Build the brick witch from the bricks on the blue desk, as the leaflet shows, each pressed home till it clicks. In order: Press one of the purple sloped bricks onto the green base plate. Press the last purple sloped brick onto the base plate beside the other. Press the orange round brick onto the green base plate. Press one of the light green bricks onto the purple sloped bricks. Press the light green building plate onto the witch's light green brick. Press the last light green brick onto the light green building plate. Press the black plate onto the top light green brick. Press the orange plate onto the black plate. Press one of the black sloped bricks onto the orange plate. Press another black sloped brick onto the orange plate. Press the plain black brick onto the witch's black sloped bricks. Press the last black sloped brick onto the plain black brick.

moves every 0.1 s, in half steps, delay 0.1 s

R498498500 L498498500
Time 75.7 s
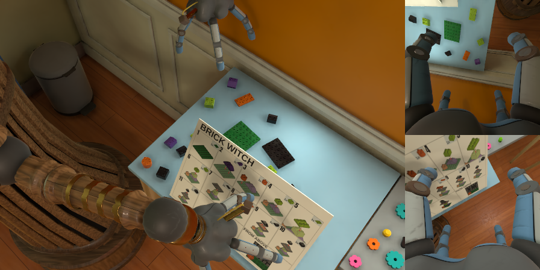C560 R512742317548587510466529411195t500390679i609500679m500609679r391500679e384702352 L504733466512598483401510487195t500610679i610500679m500390679r390500679e404688523

Li503500499r497500499
Li513500495r487500495
Li523500489r477500489
Li529500483r471500483
Li522500484r478500484
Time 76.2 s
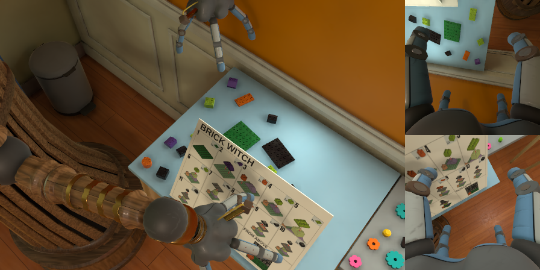C560 R512742317548587510466529411195t500390679i609500679m500609679r391500679e384702352 L504733466512598483401510487195t500610679i633500668m500390679r367500668e404688523

Li511500491r489500491
Li505500496r495500496
hold
Li506500495m500501500r494500495
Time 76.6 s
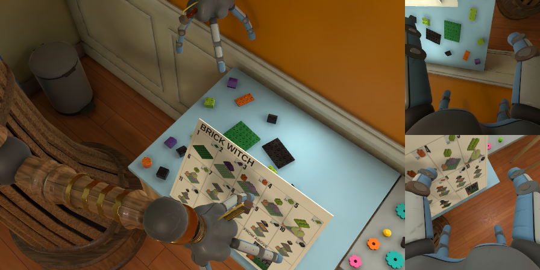C560 R512742317548587510466529411195t500390679i609500679m500609679r391500679e384702352 L504733466512598483401510487195t500610679i642500661m500390679r358500661e404688523

L494494501t500494500m500506500
L486484503500502500500t500488500m500512500
L466498505502512502500t500489500m500511500
L439530511505526503500t500491500m500511500
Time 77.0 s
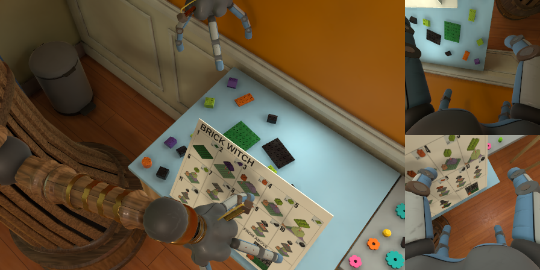C560 R512742317548587510466529411195t500390679i609500679m500609679r391500679e384702352 L500732467511598483401510491177t500599679i646500658m500402679r354500658e402689523

L421556515507540503500t500494500m500511500e447508520
L412570519511552504500t500495500m500511500e451496537
L408576520513560505500t500495500m500511500e462484549
L406578521513562505500t500493500m500511500e470474558
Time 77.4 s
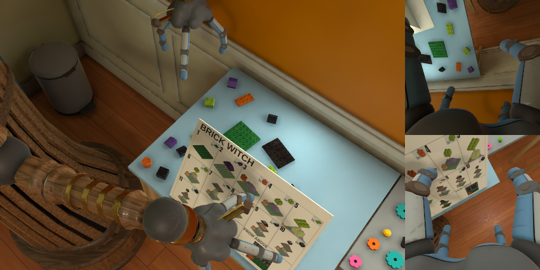C560 R512742317549587510466529411195t500390679i609500679m500609679r391500679e384702352 L482746470504599488404508529156t500591679i646500657m500415679r354500658e389689530

L406580521513562503500t500492500m500511500
L406578519515562503500t500492500m500511500
L412576517513554501500t500492500m500512500
L425572514508542500500t500492500m500512500
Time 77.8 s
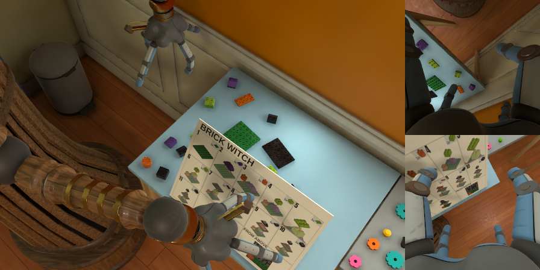C560 R512742317548587510466529411195t500390679i609500679m500609679r391500679e385702352 L464762474500600497424502565135t500582679i646500657m500427679r354500658e385683541

L449560509504528501500t500492500m500512500
L475542506502514500500t500492500m500512500
L490522502t500491500m500512500
L496508499t500489500m500513500
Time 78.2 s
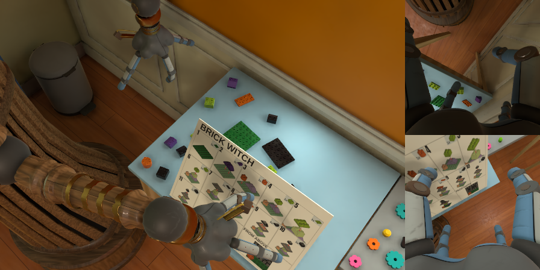C560 R512742317548587510466529411195t500390679i609500679m500609679r391500679e385702352 L455774476501600500437500578110t500571679i646500657m500442679r354500658e383679548

L498500498500500502500t500488500m500513500
Lt500488500m500513500
Lt500487500m500513500
Lt500487500m500506500 B500499500
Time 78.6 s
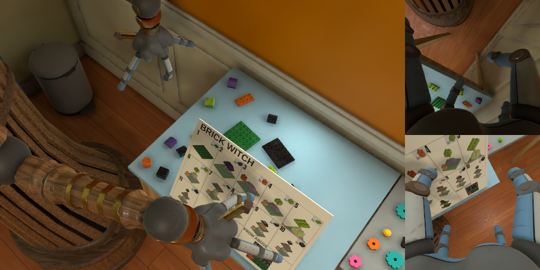C560 R512742317548587510466529411195t500390679i609500679m500609679r391500679e385702352 L455774476500600500437500578075t500554679i646500657m500459679r354500658e383679547

Lt500487499m500505499 B500493502
Lt500487500 B500484506
Lt500496498i499500501m500509497r501500501 B501473510
Lt500501500i499500500m500501500r501500500 B501464513
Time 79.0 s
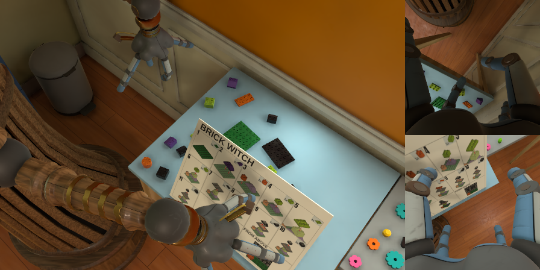C560 R514742314548587510467529410195t500390679i609500679m500609679r391500679e386702346 L454774473500600500436500577054t500539679i646500658m500465678r354500658e381679541

Lt500499500 B501455516
Lt500489497i498500501m500510496r502500501 B501449518
Lt500479492i498500502m500524488r502500502 B502444520
Lt500500501i506500495m500497501r494500495 B502440522
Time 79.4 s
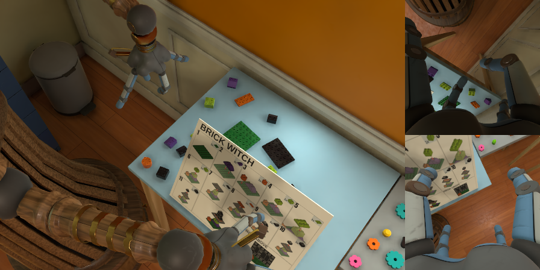C560 R519742302548587513471529409195t500390679i609500679m500609679r391500679e389702332 L453774457500600500432500574042t500533677i640500663m500472676r361500663e377679527

Lt500507504i508500493r492500493 B502438523
Li505500496r495500496 B502438522
Li502500498r498500498 B502440522
B502443521
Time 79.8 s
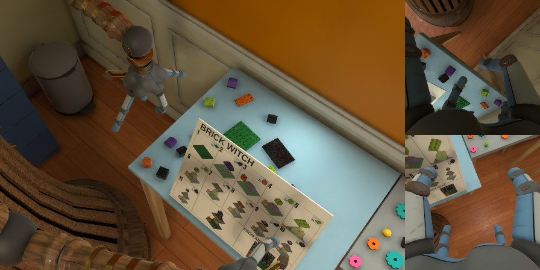C560 R528742287547587516478529407195t500390679i609500679m500609679r391500679e397702308 L451774437500600500427500569050t500535679i645500658m500466678r355500658e371679502

B502447519
B501453516
B501461514
B501471511
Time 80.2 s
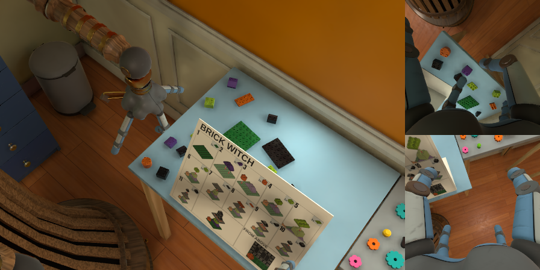C560 R538742273546587519483530406195t500390679i609500679m500609679r391500679e406702284 L452774419500600500423500564051t500536679i646500657m500465678r354500658e367679475

B500480508
B500490504
hold
hold
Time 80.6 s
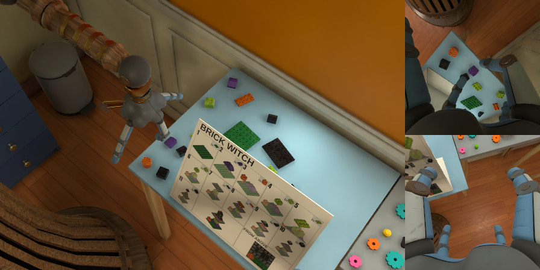C560 R540742271545587520485529406195t500390679i609500679m500609679r391500679e408702280 L452774415500600500422500563051t500536679i646500657m500465678r354500657e366679470

hold
hold
hold
hold
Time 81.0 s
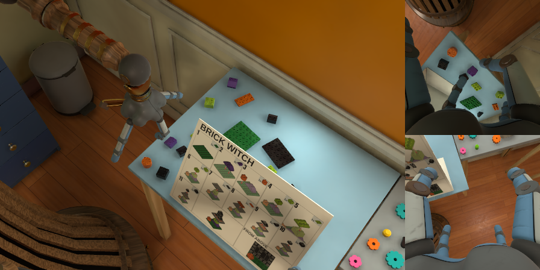C560 R540742272545587519485529406195t500390679i609500679m500609679r391500679e408702280 L452774416500600500422500563051t500536679i646500657m500465678r354500657e366679470

hold
hold
hold
hold
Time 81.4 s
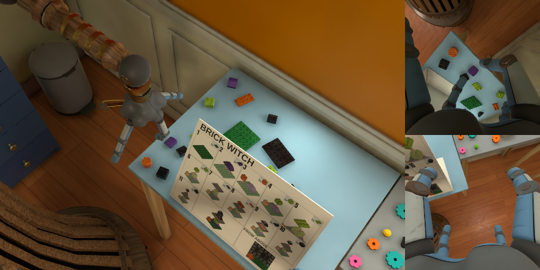C560 R540742271545587520485529406195t500390679i609500679m500609679r391500679e408702280 L452774415500600500422500563051t500536679i646500657m500465678r354500657e367679470

hold
R498498498e504506500 L498498498e502506500
Re506510498 Le502510502
Re508514498 Le502512504
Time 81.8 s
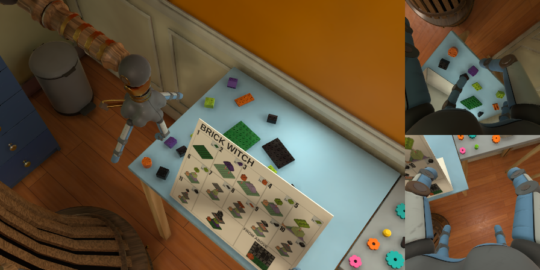C560 R540742271545587520485529406195t500390679i609500679m500609679r391500679e408703280 L452774415500600500422500563051t500536679i646500657m500465678r354500657e366680471

Re508516498 Le502516504
R498498500e508520498 Le502520504
Re510524498 L500496500e502522506
Re512528498 Le502524506
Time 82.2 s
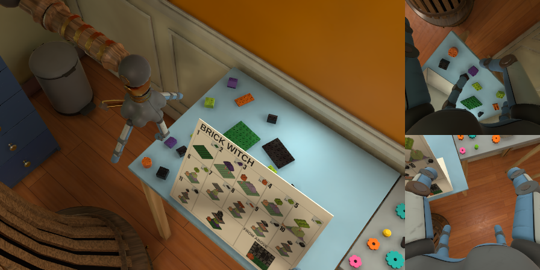C560 R540742271546587519485529406195t500390679i609500679m500609679r391500679e409708279 L452774415500600500422500563051t500536679i646500657m500465678r354500657e366684472

R498498500e512530498 L498498500e502526506
Re514532498 Le502530506
Re516534496 Le502532506
Re518536496 Le504534506
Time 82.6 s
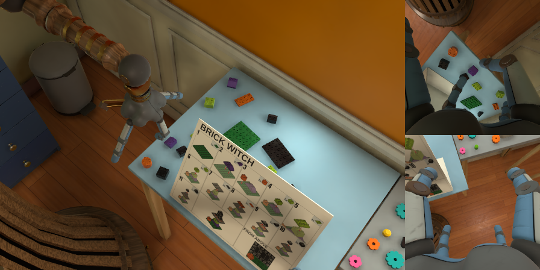C560 R540742271545587519485529406195t500390679i609500679m500609679r391500679e411715279 L452774416500600500422500563051t500536679i646500657m500465678r354500657e366690473

Re518536496 Le504534506
Re518536496 Le504536506
Re520536496 Le506536506
Re522536496 Le506536506
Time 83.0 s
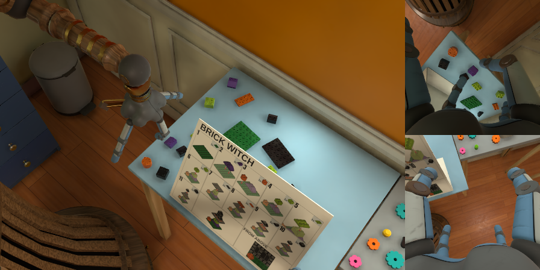C560 R540742271546587519485529406195t500390679i609500679m500609679r391500679e415723278 L452774416500600500422500563051t500536679i646500657m500465678r354500657e366698475

Re522536496 Le506536504
Re522536496 Le508536504
Re522536496 Le508536504
Re524534496 Le508538504
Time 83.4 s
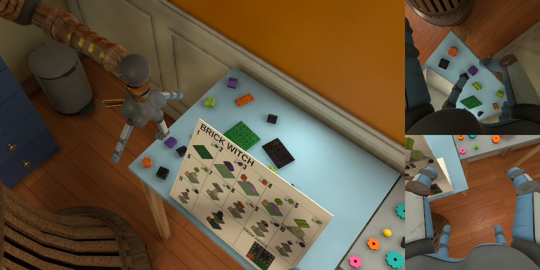C560 R540742271546587519485529406195t500390679i609500679m500609679r391500679e419731277 L452774416500600500422500563051t500536679i646500657m500465678r354500657e367705476

Re524534494 Le510538504
Re524534494 Le510538504
Re526534494 Le510538502
Re526532496 Le512538502
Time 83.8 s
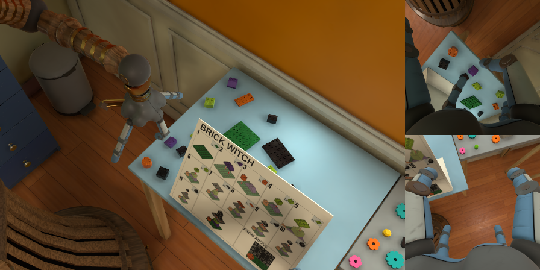C560 R540742271546587519485529406195t500390679i609500679m500609679r391500679e423739276 L452774416500600500422500563051t500536679i646500657m500465678r354500657e368714477

Re526532496 Le512538502
Re528532494 Le512538502
R498500498e526530494 Le512538500
Re522524496 Le512530500
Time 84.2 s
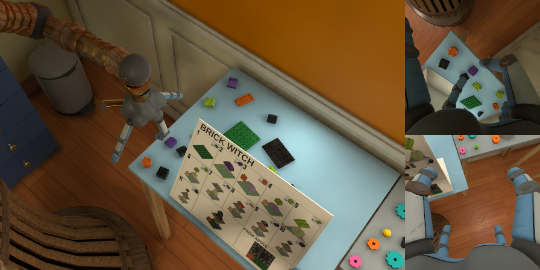C560 R540742271545587519485529406195t500390679i609500679m500609679r391500679e427744275 L452774416500600500422500563051t500536679i646500657m500465678r354500657e370720478

Re518518496 L498500498e512522500
R498500500e514514498 Le510518500
Re512512498 Le508516500
hold
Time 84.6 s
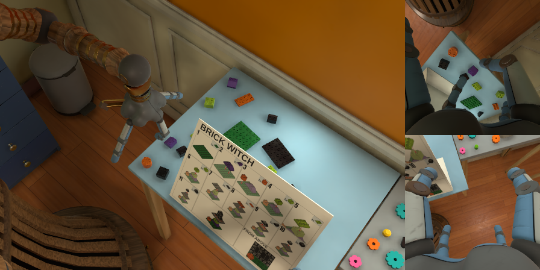C560 R540742271545587520485529406195t500390679i609500679m500609679r391500679e432750274 L452774416500600500422500563051t500536679i646500657m500465678r354500657e372726478

Re506506498 L498502498e506508500
Le504506498
L498500500
hold
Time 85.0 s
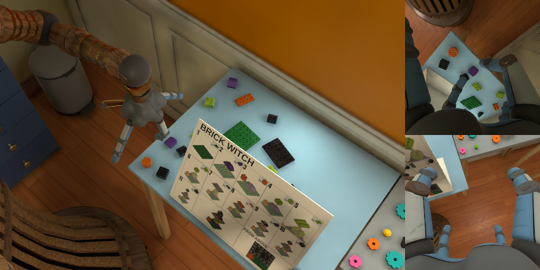C560 R540742271545587520485529406195t500390679i609500679m500609679r391500679e432750274 L452774415500600500422500563051t500536679i646500657m500465678r354500657e372727478

hold
hold
L502488504e516482518
L506478514e526458542
L520478544502494498500e529426566
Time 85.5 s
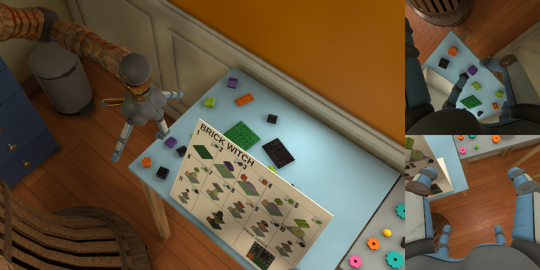C560 R540742271545587520485529406195t500390679i609500679m500609679r391500679e432750274 L452772417500600500423500563051t500536679i646500657m500465678r354500657e375723482

L537484576502484498500e523408574
L547490596506466496500e506436548
L553496608512446492500e494482512
R498500498 L555498608518426492500e504512490
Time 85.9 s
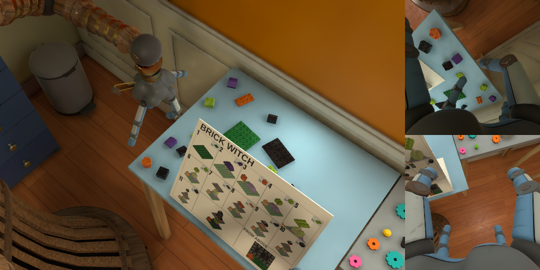C560 R540742272545587520485529406195t500390679i609500679m500609679r391500679e432750274 L463770437502600506409499542051t500536679i646500657m500465678r354500657e376710492

L555500608524410494500e526524480
L557500608528404498500e552524476
L559500607528404502500e572508479
L557502605526406508500e592460507
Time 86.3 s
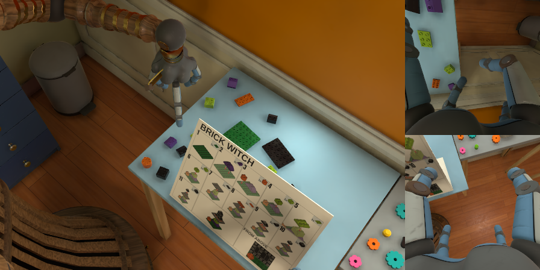C560 R540742271545587519485529406195t500390679i609500679m500609679r391500679e432750274 L473770458495598521402499481051t500536679i646500657m500465678r354500657e382714489

L555502606524410510500e608410531
L553498602520422510500e606394531
L551496598516434510500e600396517
L547502592510450508500e590404507
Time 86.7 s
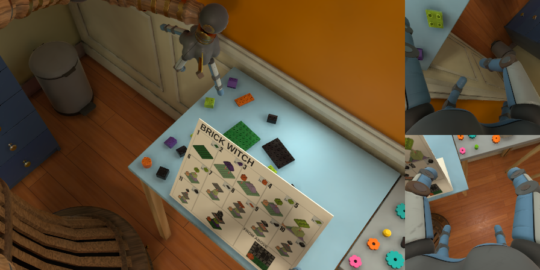C560 R540742272545587519485529406195t500390679i609500679m500609679r391500679e432750274 L486770484468591524438499422051t500536679i646500657m500465678r354500657e408693494

L543510584506466504500e576422497
L528520558504482502500e550464488
L510526524e524500486
L498522502
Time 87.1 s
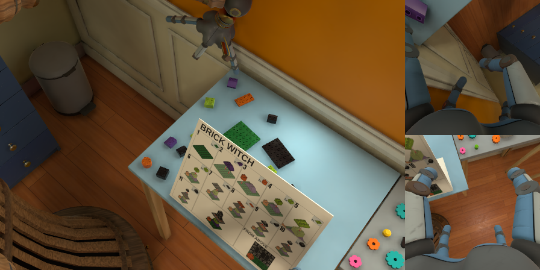C560 R540742271545587519485529406195t500390679i609500679m500609679r391500679e432750274 L493774497461590521453499412051t500536679i646500657m500465678r354500657e419683493

L496510496
hold
hold
hold
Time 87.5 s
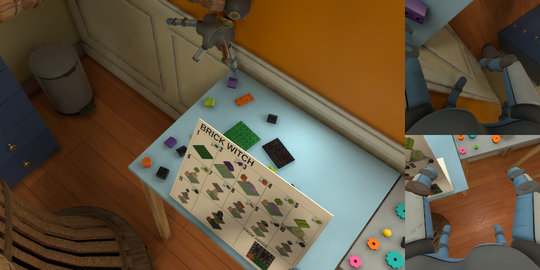C560 R540742271545587520485529406195t500390679i609500679m500609679r391500679e432750274 L493776497461590521452500413051t500536679i646500657m500465678r354500657e419684492

hold
hold
L496496496
hold
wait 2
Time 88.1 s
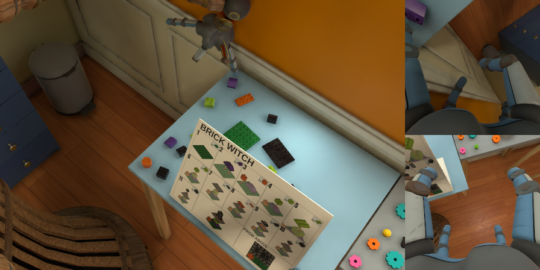C560 R540742271545587520485529406195t500390679i609500679m500609679r391500679e432750274 L492776497462590521451500413051t500536679i646500657m500465678r354500657e419684492

L500504494
L500512492
L500514492
L500514494
L498514496
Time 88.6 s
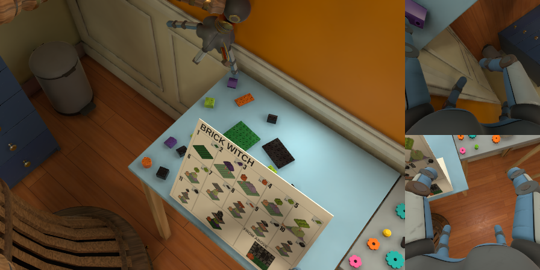C560 R540742271545587520485529406195t500390679i609500679m500609679r391500679e432750274 L493779496461590521451500413051t500536679i646500657m500465678r354500657e420686491

L496514496
L490508492
L480502482
L466500468
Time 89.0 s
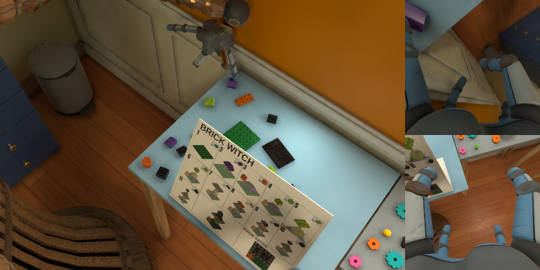C560 R540742271545587520485529406195t500390679i609500679m500609679r391500679e432750274 L492781495462590521452500413051t500536679i647500657m500465678r354500657e419687491

L454500456e474508510
L448500452i498501502e472508510
L450500454500500502500e474510508
L462500462e486506504
